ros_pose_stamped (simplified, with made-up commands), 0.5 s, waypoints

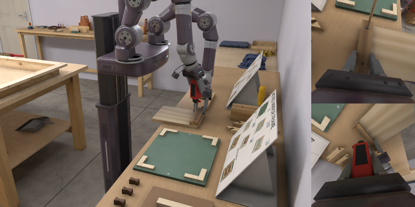R 358 -78 203, 20 35 -91, -87 50 0, 46. L 355 19 41, 1 -66 -75, -100 0 -1, 39. Base. Camera 624 -1317 659, -33 86 -39, 93 36 0
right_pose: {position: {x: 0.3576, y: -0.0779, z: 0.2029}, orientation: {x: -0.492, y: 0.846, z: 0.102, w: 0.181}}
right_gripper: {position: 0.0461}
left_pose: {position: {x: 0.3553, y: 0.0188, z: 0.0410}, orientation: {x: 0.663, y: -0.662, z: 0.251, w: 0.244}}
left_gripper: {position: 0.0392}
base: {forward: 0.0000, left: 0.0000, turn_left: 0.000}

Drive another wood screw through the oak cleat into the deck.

right_pose: {position: {x: 0.3589, y: -0.0785, z: 0.1991}, orientation: {x: -0.490, y: 0.847, z: 0.098, w: 0.180}}
right_gripper: {position: 0.0360}
left_pose: {position: {x: 0.3549, y: 0.0184, z: 0.0390}, orientation: {x: 0.663, y: -0.662, z: 0.251, w: 0.245}}
left_gripper: {position: 0.0003}
